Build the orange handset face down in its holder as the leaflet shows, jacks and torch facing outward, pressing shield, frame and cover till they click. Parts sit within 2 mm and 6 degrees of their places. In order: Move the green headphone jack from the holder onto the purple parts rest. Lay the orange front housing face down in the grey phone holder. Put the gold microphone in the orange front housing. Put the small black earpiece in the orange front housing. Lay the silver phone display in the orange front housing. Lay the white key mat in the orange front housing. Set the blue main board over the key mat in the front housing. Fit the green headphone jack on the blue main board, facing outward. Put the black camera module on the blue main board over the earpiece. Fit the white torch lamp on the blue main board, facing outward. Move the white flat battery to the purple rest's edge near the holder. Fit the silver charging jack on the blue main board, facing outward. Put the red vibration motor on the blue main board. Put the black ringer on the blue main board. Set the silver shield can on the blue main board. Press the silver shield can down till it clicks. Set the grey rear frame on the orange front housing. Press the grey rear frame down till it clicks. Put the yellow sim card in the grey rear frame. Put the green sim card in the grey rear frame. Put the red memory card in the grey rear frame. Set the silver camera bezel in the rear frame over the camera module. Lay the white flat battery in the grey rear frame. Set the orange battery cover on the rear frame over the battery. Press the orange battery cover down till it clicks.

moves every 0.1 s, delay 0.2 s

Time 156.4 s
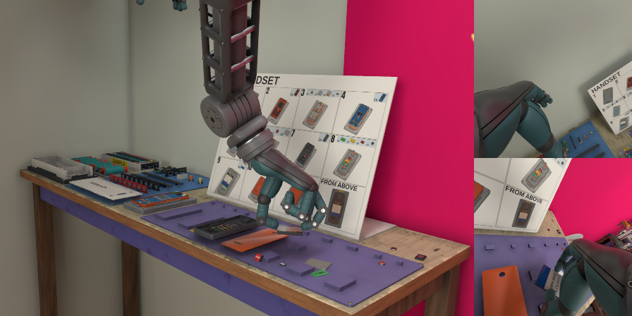C510 R518562446497600491600502495022t517521607i517571608m506545563r490543555e490443395 L453462549499600500428499430096t515512623i521394624m504394625r487393622e394409612

R455500545506476502500
R456501545505477502500
R455504545505477501500
R456505545506476501500
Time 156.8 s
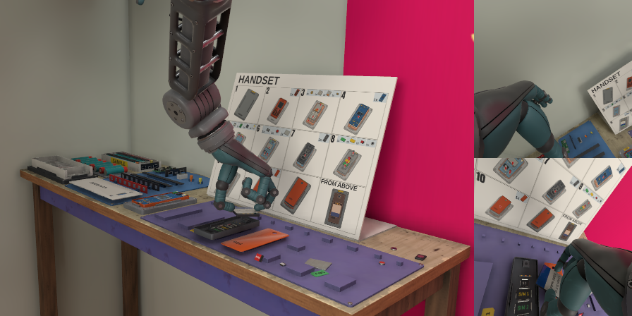C510 R500561465497600497596504528022t517521607i517571608m506545563r490544555e485449393 L453462549499600500428499430096t515512623i521394624m504394625r487393622e394409612

R456508545506476501500e484530507
R458510543506478500500e485531510
R466513535505482500500
R475514525503487500500
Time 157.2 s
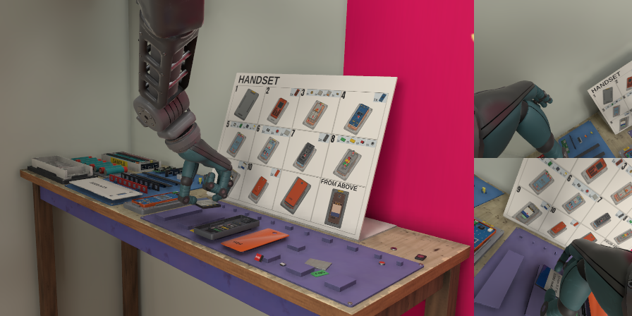C510 R481563484496600503581502559022t517521607i517571608m506545563r490544555e478462394 L453462549499600500429499430096t515512623i521394624m504394625r487393622e394409612

R487510513502493500500
R495504505501497500500
hold
hold
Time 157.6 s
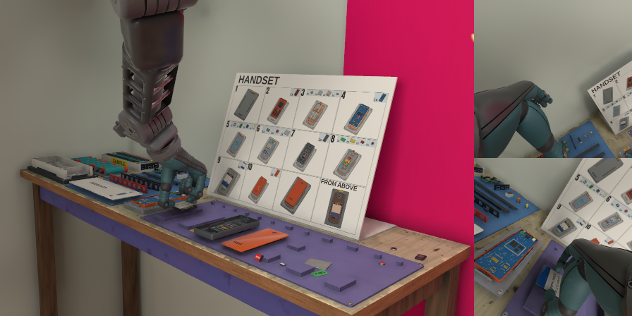C510 R470568495496600507568498574022t517521607i517571608m506545563r490544555e473472398 L453462549499600500428499430096t515512623i521394624m504394625r487393622e394409612

hold
hold
R500502499499500500500
R500504500
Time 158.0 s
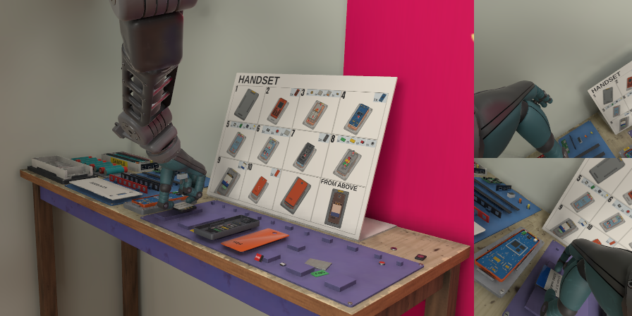C510 R470568495496600507567498574022t517521607i517571608m506545563r490544555e473472398 L453462549499600500428499430096t515512623i521394624m504394625r487393622e394409612

R500505500499500500500
R500503500
hold
hold
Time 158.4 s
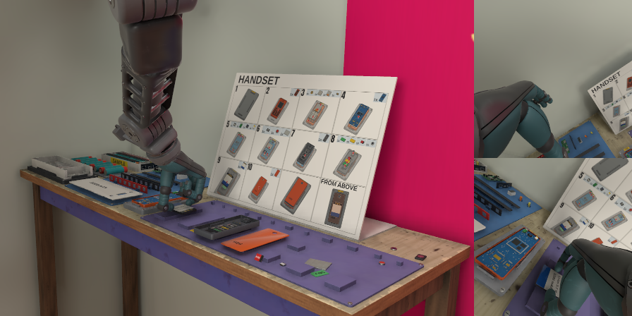C510 R470569495496600506567499574022t517521607i517571608m506545563r490544555e472473398 L453462549499600500428499430096t515512623i521394624m504394625r487393622e394409612

Rt500505498i501495499
Rt500500499i500499500
Rt500498500i500502500
Rt500497500i500503499
Ri500504500m500500501
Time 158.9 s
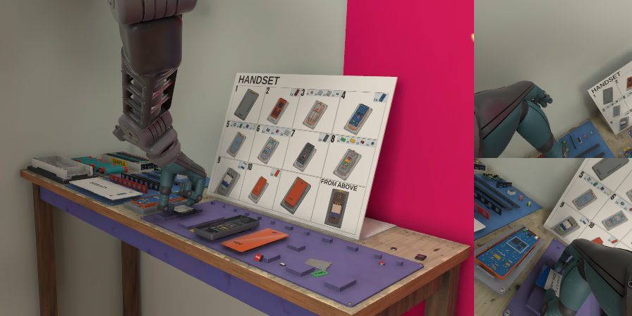C510 R470569495496600506567499574022t517521607i517571609m506545563r490544555e472473398 L453462549499600500428499430096t515512623i521394624m504394625r487393622e394409612

Rt499500500m500499505r500498505
R500499500t500501500i500501500m500500506r500499505
R500497500m500500506r500499505
R500492500m500500506r500499505
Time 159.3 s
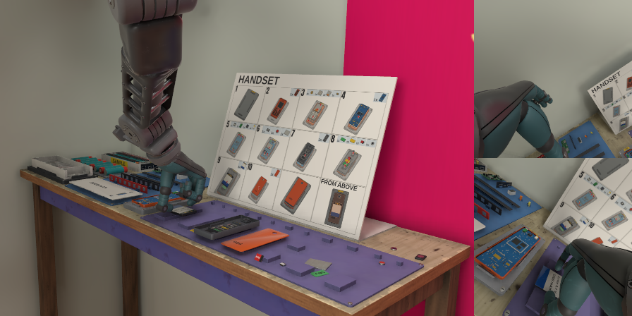C510 R470569495496600506567499574026t517518607i517574608m506544565r490543556e472473398 L453462549499600500428499430096t515512623i521394624m504394625r487393622e394409612

R500487500m500499505r500499505
R501487500r500499504
R501493500r500499502
hold
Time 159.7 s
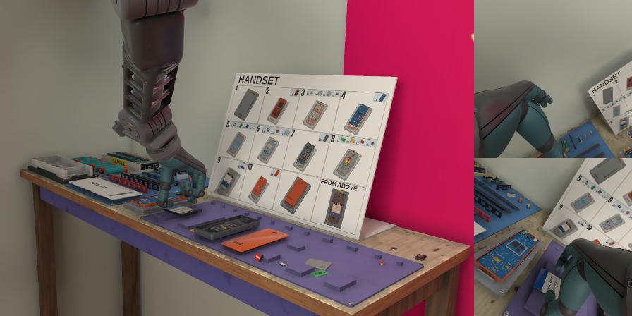C510 R470566495496600506567499574025t517519607i517574608m506544573r490541564e473471398 L453462549499600500428499430096t515512623i521394624m504394625r487393622e394409612

hold
R509494488500501499500t500505500i500494500
R519488475500502499500t501511500i501488500
R527488463499503499500i501488500
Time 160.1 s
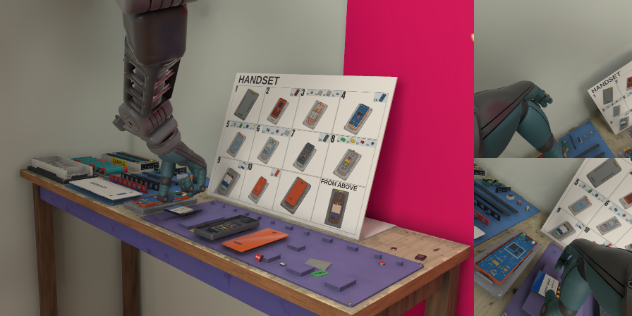C510 R470565495496600506567499574024t517519607i517575608m506543574r490540566e474470397 L453462549499600500428499430096t515512623i521394624m504394625r487393622e394409612

R530493459499503499500t501509500i501495500
R531497457500503499500i500496500
R533499455500503499500t499495499i500498499e525458502
R533501455499503498500t499496498i501494498m500500499r500500498e525461506
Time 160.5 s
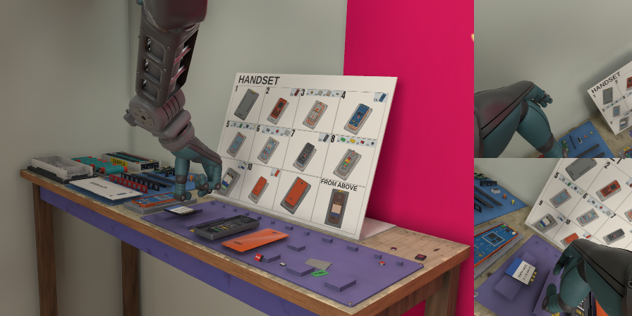C510 R480561482497600505570498572008t518530607i518563608m506543574r490540566e481455393 L453462549499600500428499430096t515512623i521394624m504394625r487393622e394409612

R532502456499503498500t500501500i500499500m500500501r500500501
R532503456500503499500t501503500r500500501
R532504456500503499500t501504501
R532506456499504499500t500500499i500499499
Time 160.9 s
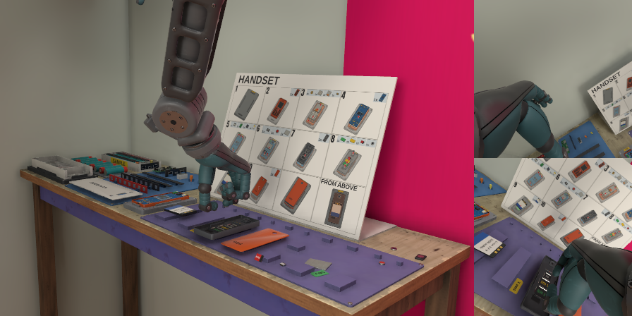C510 R493561464500600505573497569007t517529606i518559607m507543573r490540565e491439395 L453462549499600500428499430096t515512623i521394624m504394625r487393622e394409612

R531508456499504499500t500503498i501496498m500500498r500500498
R531510457500503499500t500501500i500501500m500501500r500500499
R530512458500503499500i500502501r500500501
R524514466499503499500m500500501r500500501
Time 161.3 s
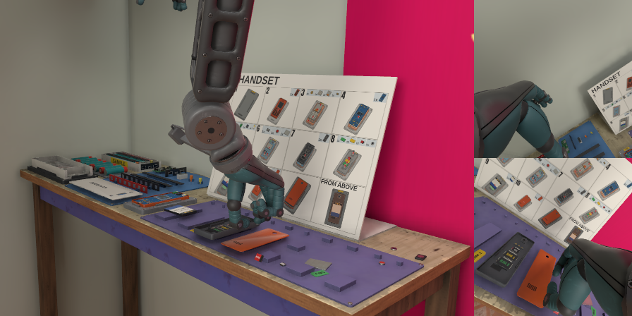C510 R509564443501600504576496565003t518533605i519558607m507543573r490540565e496432398 L453462549499600500428499430096t515512623i521394624m504394625r487393622e394409612

R517514476
R509509488500501499500
R504503495
hold
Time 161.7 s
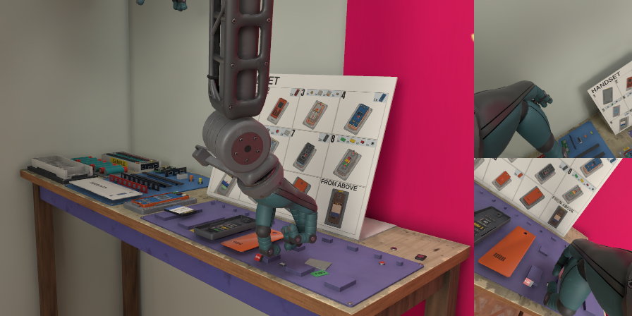C510 R517569432502600504578496563004t518533606i518561608m507544574r490540566e494435396 L453462549499600500428499430096t515512623i521394624m504394625r487393622e394409612

hold
R497504503
R495509506
R496510505
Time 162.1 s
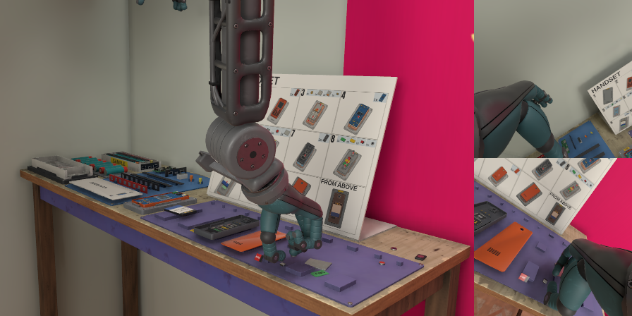C510 R518570430503600504578495563004t518533606i518561608m507543574r490540566e493435396 L453462549499600500428499430096t515512623i521394624m504394625r487393622e394409612

R499507502
hold
R500501500
hold
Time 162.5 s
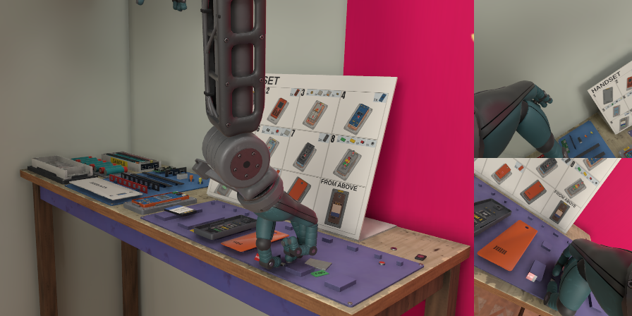C510 R517573432503600504578495563004t518533606i518561608m507543574r490540566e490439394 L453462549499600500428499430096t515512623i521394624m504394625r487393622e394409612

hold
Rt500505500i500495500
hold
Ri501495500
Ri501495500
Ri501495500
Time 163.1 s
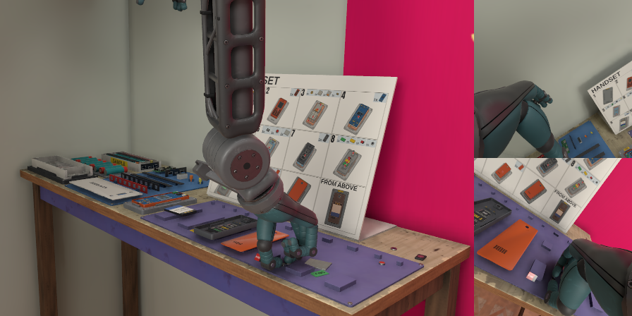C510 R517573432503600504578495563000t518536606i518557608m507543574r490540566e490440394 L453462549499600500428499430096t515512623i521394624m504394625r487393622e394409612

Rt500498499i500499499
Rt500501497i500498497m500500498r500500498
Rm500500497r500500497
Rt500505498i500496498m500500497r500500497
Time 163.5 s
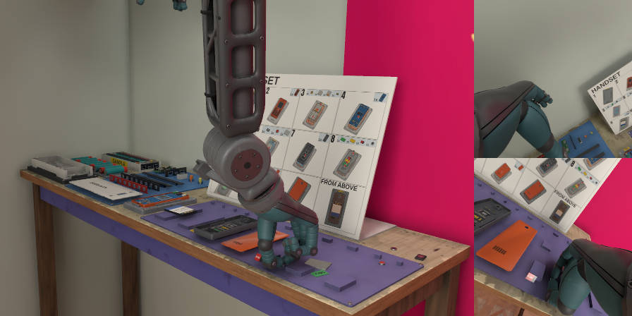C510 R517573432503600504578495563000t518536607i519554609m507543574r490540566e490440394 L453462549499600500428499430096t515512623i521394624m504394625r487393622e394409612

Rm500500497r500500497
Rm500500497r500500497
Rm500500497r500500497
Rm500500497r500500497
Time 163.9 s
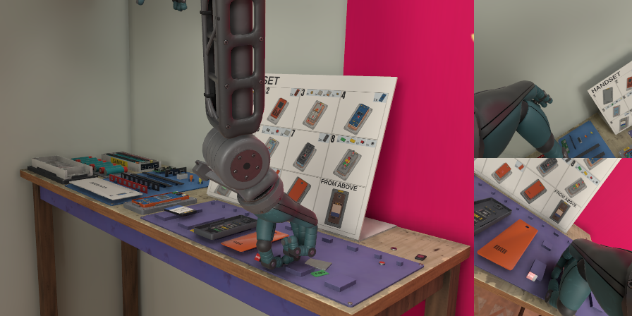C510 R517573432503600504578495563000t517536606i519554608m507543571r490540563e490440394 L453462549499600500428499430096t515512623i521394624m504394625r487393622e394409612

Rm500500497r500501497
R500499500
R500496500t501504498m500500497r500501498
R500492500
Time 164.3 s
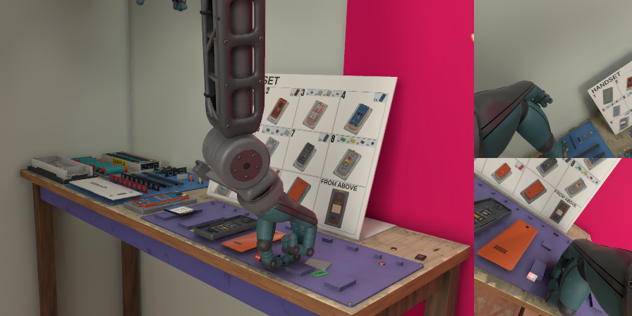C510 R517573432503600504578495563000t517536606i519554608m507544567r490541559e490440394 L453462549499600500428499430096t515512623i521394624m504394625r487393622e394409612

R500487500
R500487501m500501498r500501499
hold
R500498500
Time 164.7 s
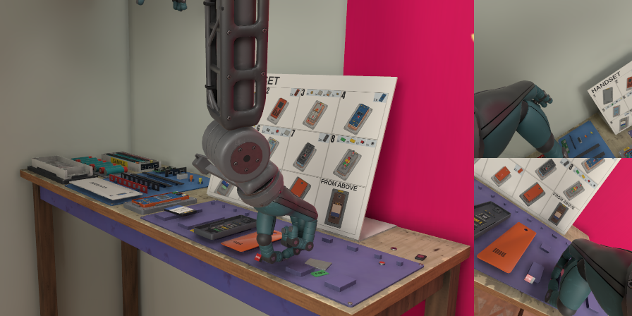C510 R517569432503600504578495563000t518536606i519554608m507544564r490542557e494434396 L453462549499600500428499430096t515512623i521394624m504394625r487393622e394409612

R500500500
hold
hold
R489494512
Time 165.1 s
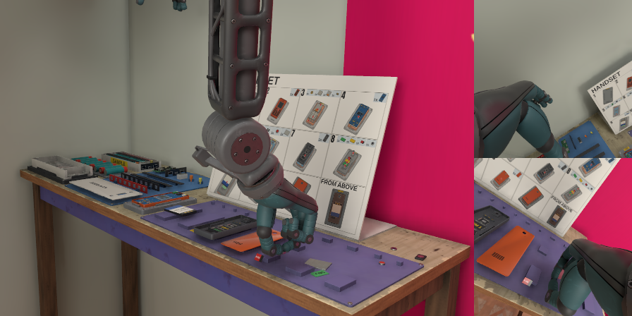C510 R517568432503600504578495562000t518536606i519554608m507545563r490542556e494434397 L453462549499600500428499430096t515512623i521394624m504394625r487393622e394409612

R477488525
R467487536501500501500
R463490540
R460493543501500501500
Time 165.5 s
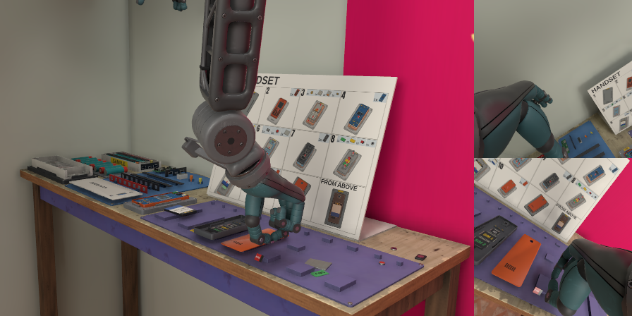C510 R511565439503600504578495562000t518536606i519554608m507545563r490542556e496432398 L453462549499600500428499430096t515512623i521394624m504394625r487393622e394409612

R460495544
R460497544501500501500
R460498543
R459499543501499501500
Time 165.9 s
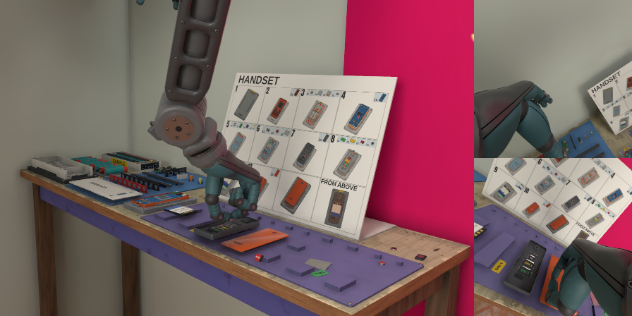C510 R492562458502600505578495562000t518536606i519554608m507545563r490542556e491439394 L453462549499600500428499430096t515512623i521394624m504394625r487393622e394409612

R459500543501499501500
R460501543
R460501544501500501500
R459502544502500501500
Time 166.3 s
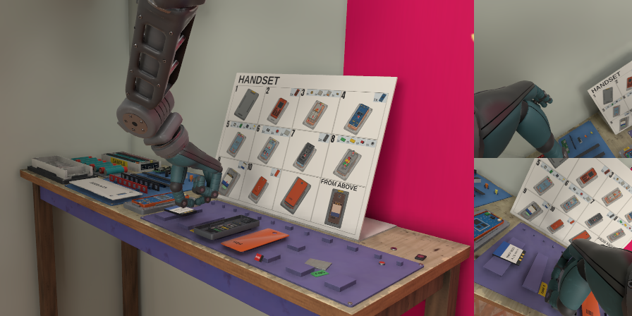C510 R478562474500600506578496562000t518536606i519554608m507545563r490542556e482451392 L453462549499600500428499430096t515512623i521394624m504394625r487393622e394409612

R459504543
R460507543
R462509542501499501500
R468511535
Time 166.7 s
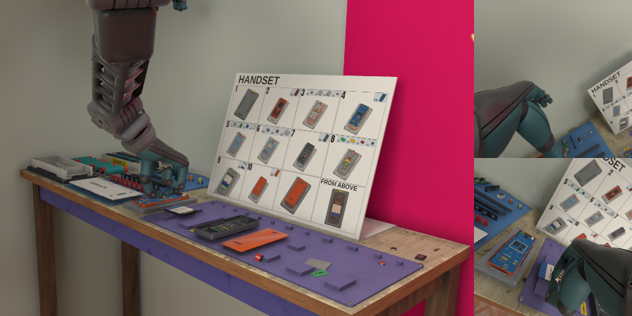C510 R461563492500600508578495562000t518536606i519554608m507545563r490542556e467470394 L453462549499600500428499430096t515512623i521394624m504394625r487393622e394409612

R477511524
R487507512
hold
hold
